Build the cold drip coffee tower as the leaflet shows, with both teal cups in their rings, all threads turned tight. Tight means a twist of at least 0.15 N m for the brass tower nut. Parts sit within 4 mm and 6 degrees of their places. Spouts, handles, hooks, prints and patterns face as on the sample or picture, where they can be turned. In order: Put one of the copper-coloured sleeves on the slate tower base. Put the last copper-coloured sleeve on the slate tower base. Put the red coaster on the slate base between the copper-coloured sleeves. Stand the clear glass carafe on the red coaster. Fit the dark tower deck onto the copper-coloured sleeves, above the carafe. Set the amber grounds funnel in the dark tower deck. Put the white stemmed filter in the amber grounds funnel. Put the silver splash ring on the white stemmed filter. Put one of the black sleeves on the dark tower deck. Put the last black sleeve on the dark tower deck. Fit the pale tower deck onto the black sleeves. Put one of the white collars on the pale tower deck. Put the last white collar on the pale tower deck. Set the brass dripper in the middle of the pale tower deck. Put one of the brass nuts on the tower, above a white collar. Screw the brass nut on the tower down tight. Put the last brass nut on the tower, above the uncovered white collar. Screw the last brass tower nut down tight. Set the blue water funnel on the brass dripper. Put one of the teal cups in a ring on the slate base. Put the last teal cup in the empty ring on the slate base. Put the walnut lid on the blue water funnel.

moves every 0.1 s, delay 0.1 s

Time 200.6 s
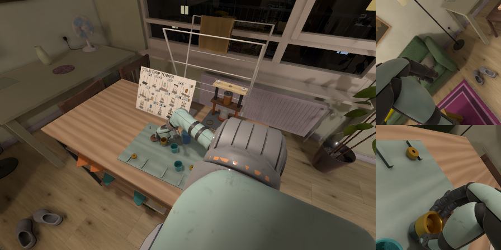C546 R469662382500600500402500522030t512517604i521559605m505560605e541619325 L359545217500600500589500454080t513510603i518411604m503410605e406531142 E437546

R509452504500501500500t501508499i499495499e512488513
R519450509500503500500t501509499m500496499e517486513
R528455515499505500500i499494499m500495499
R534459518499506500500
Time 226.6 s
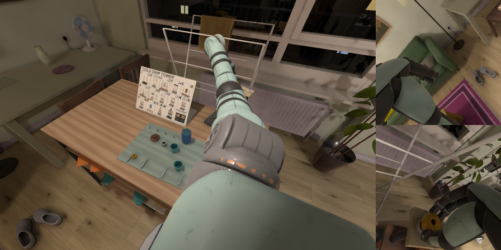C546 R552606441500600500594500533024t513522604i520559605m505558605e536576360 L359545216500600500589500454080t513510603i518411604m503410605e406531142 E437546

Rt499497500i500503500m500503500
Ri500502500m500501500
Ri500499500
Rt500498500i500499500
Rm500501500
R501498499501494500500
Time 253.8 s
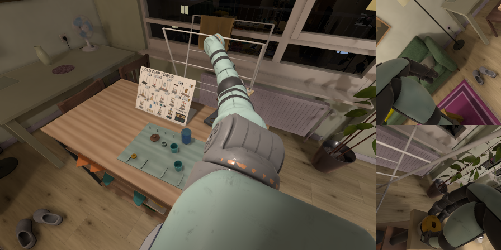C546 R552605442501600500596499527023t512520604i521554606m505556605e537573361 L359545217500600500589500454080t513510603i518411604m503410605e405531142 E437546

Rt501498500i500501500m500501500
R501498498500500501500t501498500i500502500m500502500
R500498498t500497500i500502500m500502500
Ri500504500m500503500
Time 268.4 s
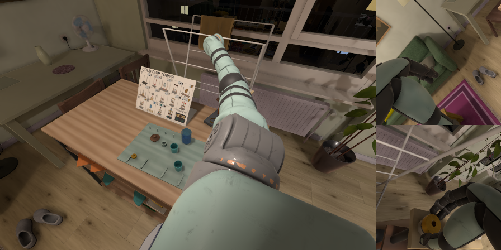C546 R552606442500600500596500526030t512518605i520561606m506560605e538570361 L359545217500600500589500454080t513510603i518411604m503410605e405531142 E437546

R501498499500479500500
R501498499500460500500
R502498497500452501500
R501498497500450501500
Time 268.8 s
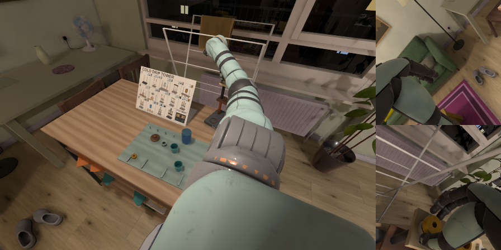C546 R552606442501600500584499554031t513518605i520561606m506561605e549574357 L359545216500600500589500454080t513510603i518411604m503410605e406531142 E437546

R500498498500450501500
R500498499500450501500
R500498499501450501500
R500498499501450500500
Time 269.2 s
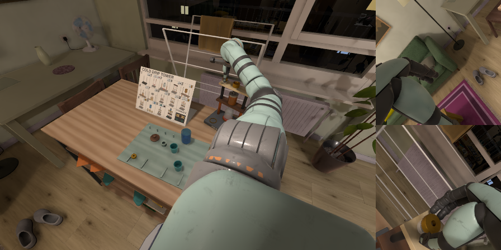C546 R552606442500600499525501597031t513518605i520561606m506561605e563576349 L359545217500600500589500454080t513510603i518411604m503410605e405531142 E437546

R500498499500450500500
R500497500501453501500
R500497499501471501500
R500498498501490500500
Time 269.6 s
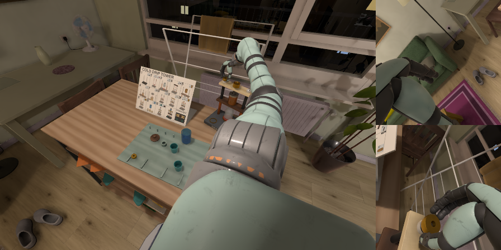C546 R552606442500600500453500588031t513518605i520561606m506561605e561574351 L359545217500600500589500454080t513510603i518411604m503410605e405531142 E437546

R500498498
Rt500503500i500496500m500497500
Rt500505500i500493500m500495500
Rt500505500m500495500
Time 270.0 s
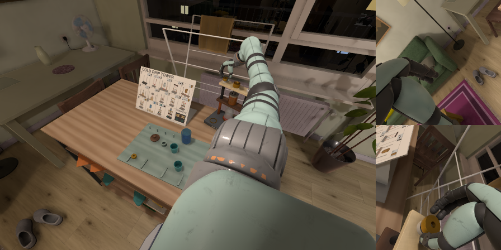C546 R552606442499600501445499584030t513518605i520560606m506560605e560573352 L359545217500600500589500454080t513510603i518411604m503410605e405531142 E437546

Rt500500499i500493500m500495500
Rt500502499i499497499m500499499
Rt500507499i499496499m499498499
Rt501512498i499495498m499497499
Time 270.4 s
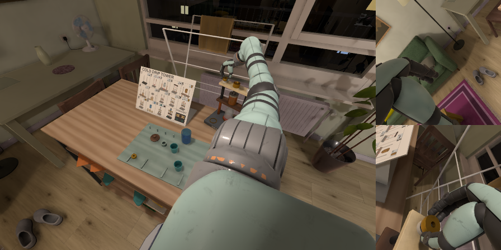C546 R552606442499600501445499584024t513519604i521555606m506556605e560573352 L359545217500600500589500454080t513510603i518411604m503410605e405531142 E437546

Rt501513497m500496499
Rt501513497i499493498
Rm500495498
Rt500511497
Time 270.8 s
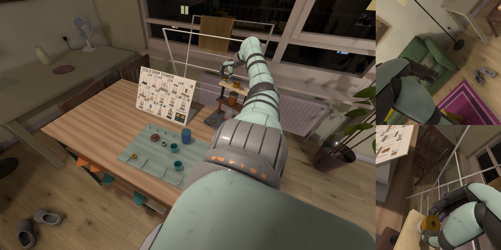C546 R552606442499600501445499584022t513521604i521555606m505556605e560573352 L359545217500600500589500454080t513510603i518411604m503410605e405531142 E437546

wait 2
R501498499500517499500
R501498499499535499500
R501498498500541500500
R501498499501541501500e507504494
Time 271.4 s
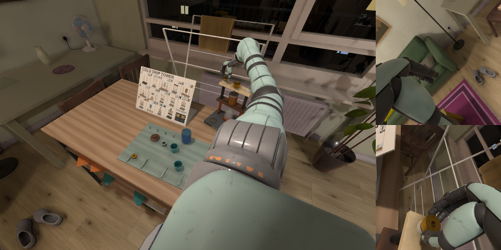C546 R552606442501600499469501595022t512521604i521555606m505556605e564575349 L359545217500600500589500454080t513510603i518411604m503410605e405531142 E437546

R500498499501541501500
R500498499500541500500
R501498499500541500500
R501498498500542500500
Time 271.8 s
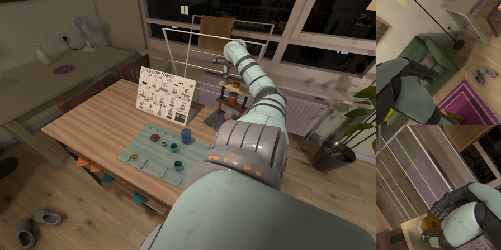C546 R552606442500600500530500595022t512521604i521555606m505556605e564575349 L359545217500600500589500454080t513510603i518411604m503410605e405531142 E437546

R500498498500542500500
R500498498501541500500
R501498498501541500500
R501498498500539500500t502509499i499495499m500496499
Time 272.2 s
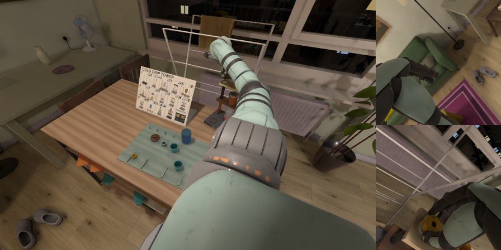C546 R552606442500600500580500560022t512522604i521555606m505556605e552573356 L359545217500600500589500454080t513510603i518411604m503410605e405531142 E437546

R500497498500524500500t501503500i500498500m500499500
R500498498500508500500t500499500i500501500m500501500
Ri500501500m500501500
Rt500498500i500502500m500502500
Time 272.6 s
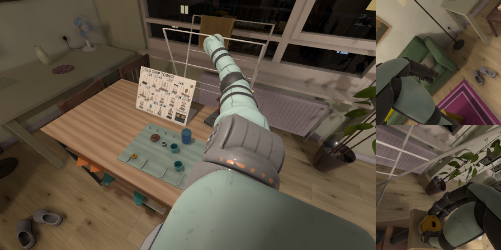C546 R552606442501600500597499526024t512520605i521555606m506557605e539569361 L359545216500600500589500454080t513510603i518411604m503410605e406531142 E437546

Rt500498500i500503500m500502500
Rt500497500m500502500
Ri500503500
Rt501500500i499503500m500501500
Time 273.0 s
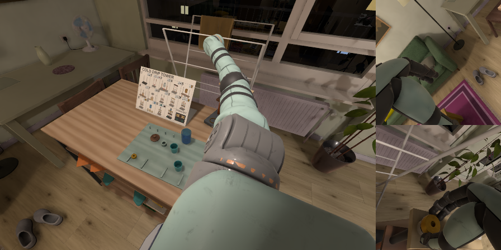C546 R552606442500600500597500526029t512518604i521558606m506560605e538569362 L359545217500600500589500454080t513510603i518411604m503410605e405531142 E437546

Ri499502499m500501500
R501497498500497500500
R501497498500479500500
R501498498500460500500
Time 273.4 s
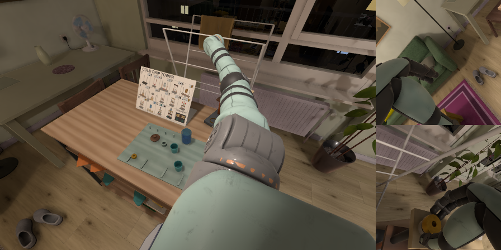C546 R552606442500600500596500528031t512518604i520561605m506561605e539569361 L359545217500600500589500454080t513510603i518411604m503410605e405531142 E437546

R502498497500452501500
R501498498500450501500
R500498498500450501500
R499498499500450501500
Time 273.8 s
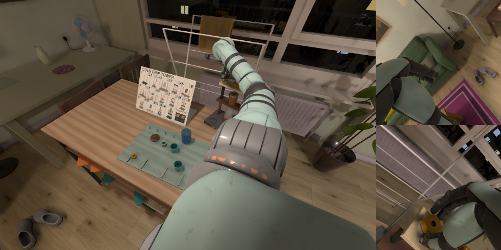C546 R552606442500600499558500581031t512518604i520561605m506561605e559574352 L359545216500600500589500454080t513510603i518411604m503410605e405531142 E437546

R500498499501450500500
R500497499501450500500
R501498499500450500500
R500498500500454501500
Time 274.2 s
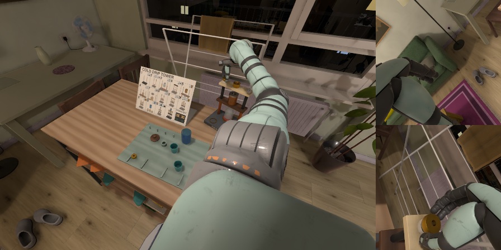C546 R552606442500600500487501599031t512518604i520561605m506561605e565575348 L359545217500600500589500454080t513510603i518411604m503410605e405531142 E437546

R500498499501471501500
R499497499501489500500
hold
Rt500503500i500498500m500497500
